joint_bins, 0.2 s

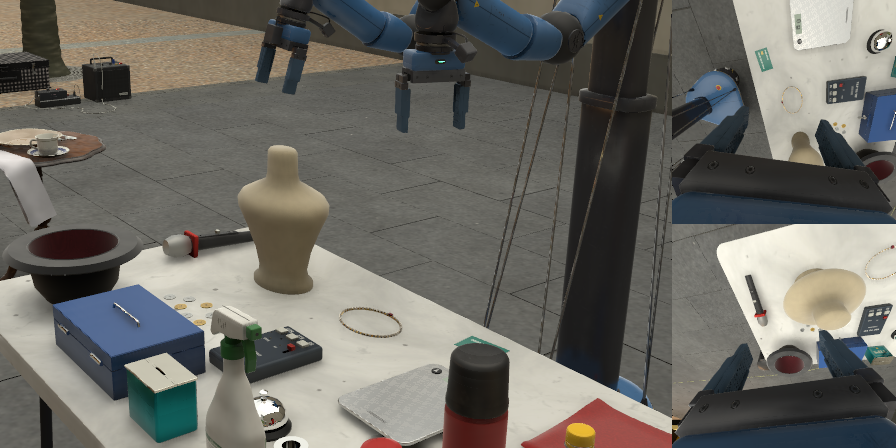R joints 4 39 84 -3 -107 -6, 679 -271 405, 25 -7 -96, 1 100 -7, 94. L joints 0 50 66 0 -115 -109, 684 216 411, 0 0 -100, 95 -32 0, 94. Torso joints 817. Camera 1755 1366 762, -57 -75 -32, -80 60 1

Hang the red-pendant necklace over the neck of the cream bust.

132 121 139 128 137 124 255 128 128 129 128 127 45 146 128
